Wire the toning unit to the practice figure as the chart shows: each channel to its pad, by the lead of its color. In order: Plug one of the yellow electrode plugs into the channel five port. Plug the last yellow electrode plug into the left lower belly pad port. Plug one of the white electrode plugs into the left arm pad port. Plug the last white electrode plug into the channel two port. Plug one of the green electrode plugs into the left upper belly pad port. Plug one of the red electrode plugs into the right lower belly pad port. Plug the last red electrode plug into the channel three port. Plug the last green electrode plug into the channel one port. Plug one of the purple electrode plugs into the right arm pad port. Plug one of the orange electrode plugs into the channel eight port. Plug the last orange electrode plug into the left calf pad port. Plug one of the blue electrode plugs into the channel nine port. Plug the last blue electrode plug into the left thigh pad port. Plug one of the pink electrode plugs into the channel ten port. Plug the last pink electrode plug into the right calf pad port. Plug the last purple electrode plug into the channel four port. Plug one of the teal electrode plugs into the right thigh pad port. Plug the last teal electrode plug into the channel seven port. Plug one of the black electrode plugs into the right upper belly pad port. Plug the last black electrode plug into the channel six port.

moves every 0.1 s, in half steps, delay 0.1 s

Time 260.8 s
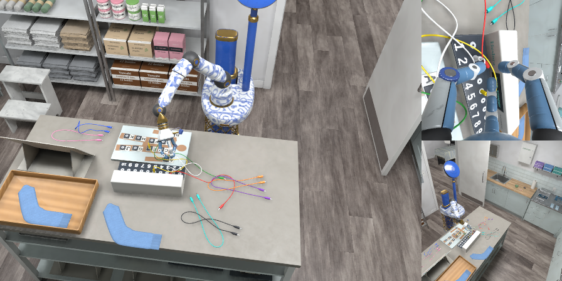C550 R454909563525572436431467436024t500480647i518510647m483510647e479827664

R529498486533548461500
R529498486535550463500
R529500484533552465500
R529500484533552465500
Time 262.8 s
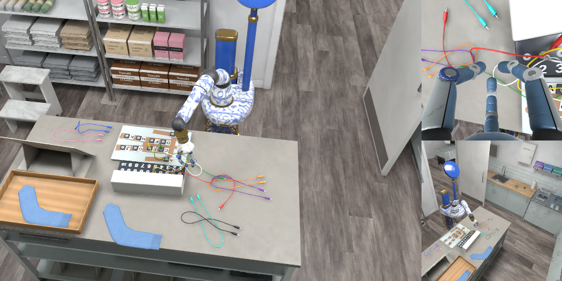C550 R483910553520595475425531558022t500481647i517510647m483510647e506833640

R543502512492436525500
R541502513494436523500
R539500513494436523500
R537502511494434521500
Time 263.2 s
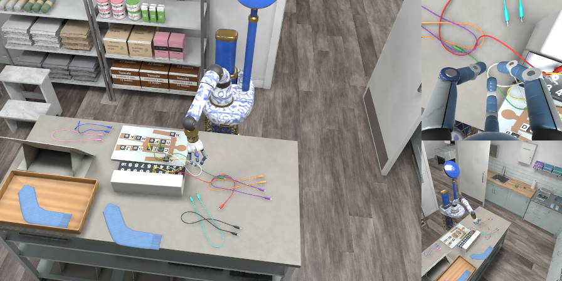C550 R493910556514596478402517512022t500481647i517509647m484510647e510829643

R535502511496434520500
R533506511498436520500
R535506511498436520500
R533508511497434518500
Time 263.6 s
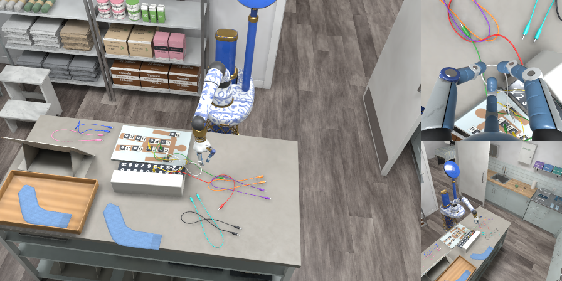C550 R500911558509598481408501462022t500481647i517509647m484510647e513826645

R533510511499434518500
R531514513499436518500
R531518513499436518500
R533520515501434516500
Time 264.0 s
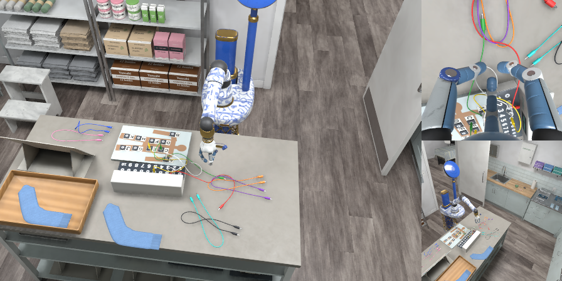C550 R507915561504599484439489422022t500481647i517509647m484510647e515825646

R533526515503434516500
R532532517503436516500
R534540521503440514500
R534544523503464508500
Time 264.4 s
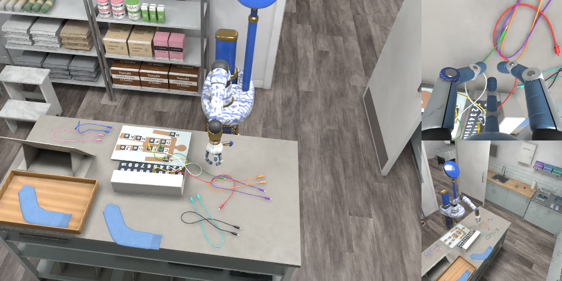C550 R514922565499599487485487402022t500481647i517509647m484510647e517825646

R530544520
R517526513
R504508504
R500500500500500500500
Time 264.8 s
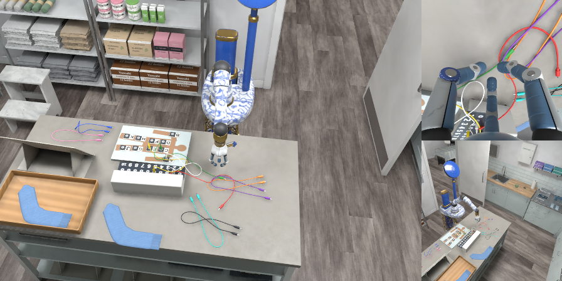C550 R519928568499599488490487401022t500481647i517509647m484510647e519826646

hold
R500494500500496502500t500499500i501501500m499500500
R503468490497472508500
R508442477491448517500
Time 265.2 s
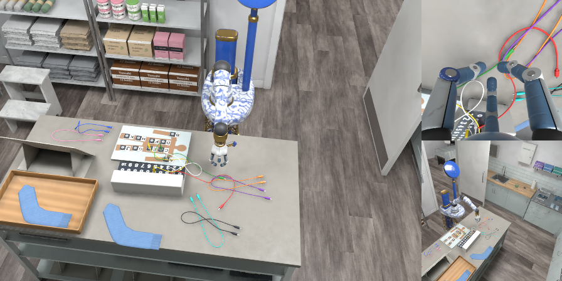C550 R519925567497599486500486401023t500480647i517510647m483510647e519825647

R513440467490436523500
R517452458490432525500
R518470452492430527500
R518482450494430529500
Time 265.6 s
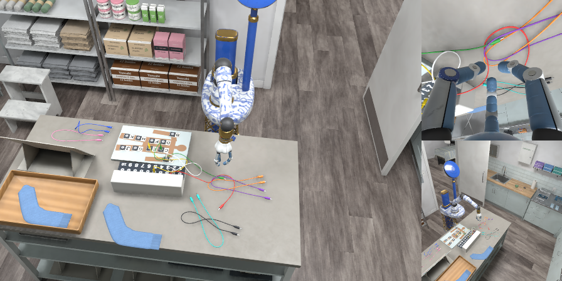C550 R522914558488596476552485416024t500480647i518510647m483510647e521824647

R520492448495432533500
R520502450497434534500
R520508450499434534500
R518512452499436536500
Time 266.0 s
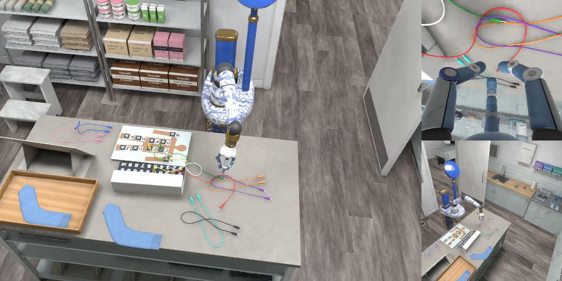C550 R526914546479592466589503454024t500480647i518510647m483510647e524829642

R518514452501436538500
R518516452501436540500
R516520453503438542500
R518522452506440544500
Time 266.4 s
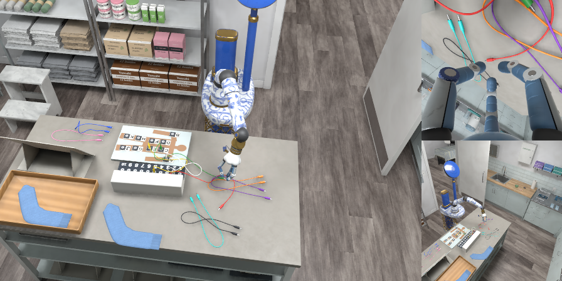C550 R529917535471585457594533501024t500480647i518510647m483510647e528836635

R520526450506442546500
R518532450508442548500
R520538448510444547500
R518542446510448547500
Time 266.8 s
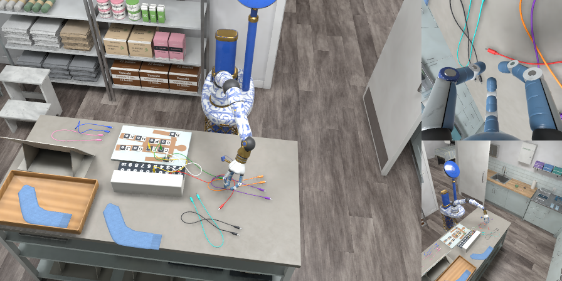C550 R534923523462577448567561542024t500480647i518510647m483510647e534848628

R516546451507458540500
R515542461504472528500
R508526477501486514500
hold
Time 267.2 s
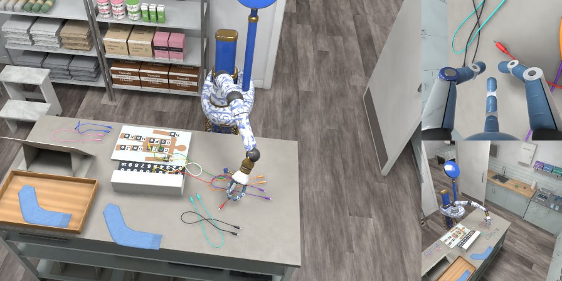C550 R536931514458571443541570558024t500480647i518510647m483510647e538861623

hold
hold
R471514490500502500500
R444528481500504500500
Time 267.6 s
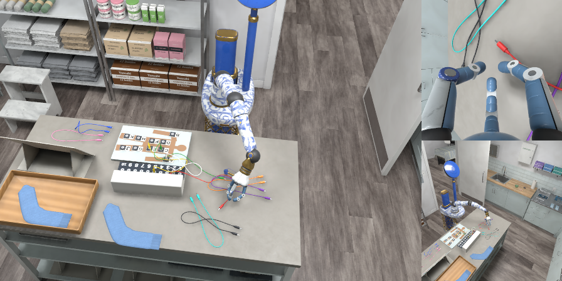C550 R534932513458571443541571557024t500480647i518510647m483510647e538862622

R444540481500506500500
R461542485
R477538492
R490532497
